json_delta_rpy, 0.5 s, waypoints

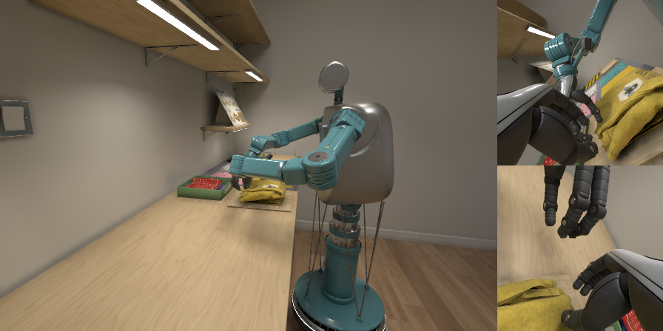R 496 118 865, -2 -3 -100, 73 68 -4, 34, tips 15 22 124, 21 71 125, 4 72 125. L 462 215 912, 9 -49 -87, -15 85 -50, 27, tips 16 -26 124, 21 -68 125, 4 -68 125. Base. Camera 245 1210 1220, 20 -96 -22, -98 -20 1

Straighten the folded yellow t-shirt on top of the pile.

{"right": {"position": {"x": -0.1, "y": 0.4, "z": -13.4}, "rotation": {"roll": 0.1, "pitch": 0.0, "yaw": 0.0}, "thumb": {"thumb_x": 0.1, "thumb_y": -0.3, "thumb_z": 0.0}, "index": {"index_x": 0.0, "index_y": 0.1, "index_z": 0.0}, "middle": {"middle_x": 0.0, "middle_y": 0.2, "middle_z": 0.1}}, "left": {"thumb": {"thumb_x": -0.1, "thumb_y": 0.1, "thumb_z": 0.0}, "index": {"index_x": 0.0, "index_y": -0.1, "index_z": 0.3}, "middle": {"middle_x": 0.0, "middle_y": 0.1, "middle_z": 0.0}}}
